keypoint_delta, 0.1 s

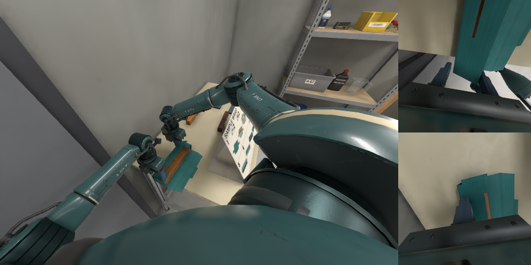R -119 541 472, 5 99 10, 88 0 -47, 0. L -189 553 299, 6 100 -4, 89 -7 -46, 61. Base. Head -42 44. Camera 604, 0 70 72, 100 0 0

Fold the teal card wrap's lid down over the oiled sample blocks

R502504500496500502504500498 L496495481504500498496500502 B500500500
